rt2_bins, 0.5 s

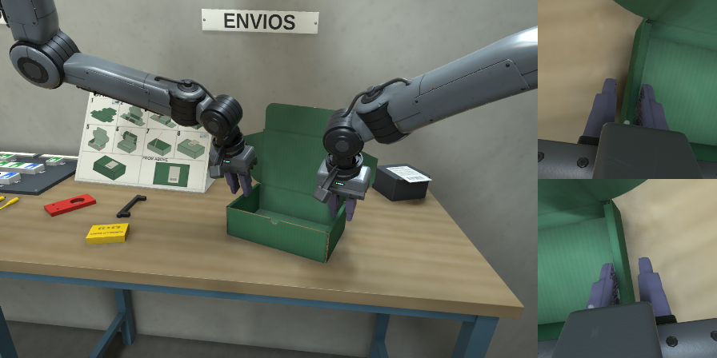R 354 -207 90, 38 1 -93, -1 -100 -1, 24. L 356 45 90, 38 -1 -93, -1 -100 1, 24. Base. Camera -317 -326 435, 84 37 -38, 42 -91 3

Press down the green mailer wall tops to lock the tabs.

0 128 128 126 128 128 128 189 128 128 129 128 128 128 189 128 128 128
